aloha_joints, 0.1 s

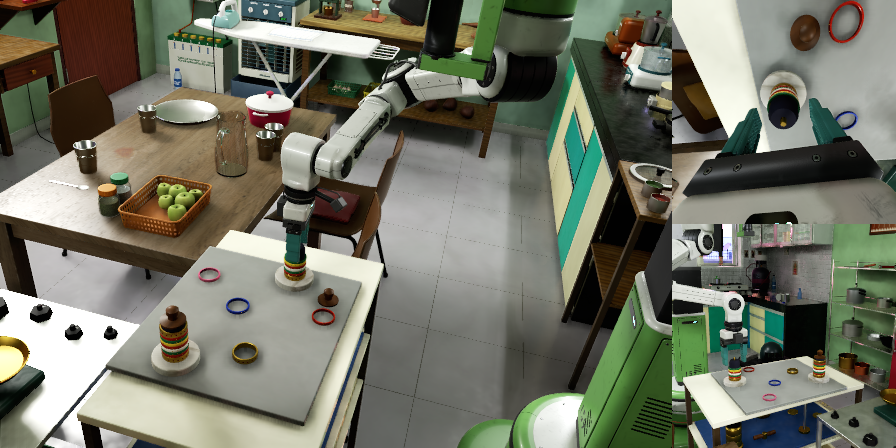R joints 55 71 -123 128 55 -79 75, 685 25 105, 0 0 -100, -13 99 0, 68. Torso joints 519. Base. Camera 335 1036 817, 22 -83 -52, -95 -30 8
[0.966, 1.241, -2.141, 2.231, 0.954, -1.372, 1.302, 0.72, 0.519, 0.000, 0.000, 0.000]

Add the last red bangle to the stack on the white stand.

[0.971, 1.253, -2.085, 2.313, 0.990, -1.444, 1.416, 0.72, 0.519, 0.000, 0.000, 0.000]
